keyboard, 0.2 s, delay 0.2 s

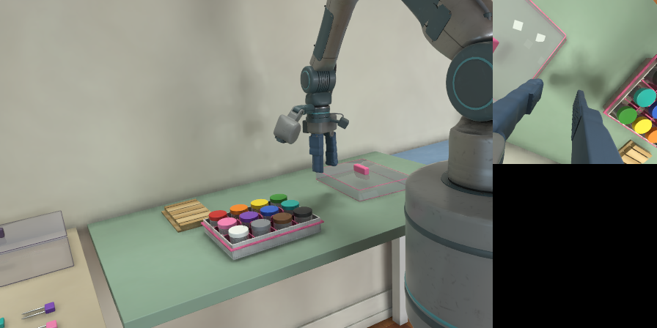R 169 383 1206, -5 100 -5, -70 -7 -71, 53. Base. Camera 482, -3 28 96, 100 10 0

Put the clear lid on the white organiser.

> d40 f2 w32 e8 l1
